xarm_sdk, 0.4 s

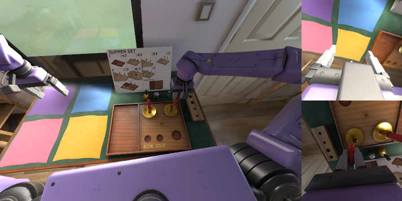R 404 -194 177, 0 -1 -100, 7 100 -1, 20. L 441 387 265, 0 0 -100, 0 -100 0, 94. Base. Head -8 58. Camera 118 -9 630, 53 -7 -85, -14 -99 0
right.set_servo_cartesian([404.3, -193.7, 177.5, -179.7, 0.0, 176.0])
right.set_gripper_position(180)
left.set_servo_cartesian([440.7, 387.3, 265.0, 180.0, 0.0, 0.0])
left.set_gripper_position(850)
base.move(0.0, 0.0, 0.0)
head.move(-7.9, 58.0)

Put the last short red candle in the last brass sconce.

right.set_servo_cartesian([397.2, -180.5, 167.4, -180.1, -0.1, 176.1])
right.set_gripper_position(3)
left.set_servo_cartesian([440.7, 387.1, 265.0, 180.0, 0.0, 0.0])
base.move(0.2, 0.0, 0.0)
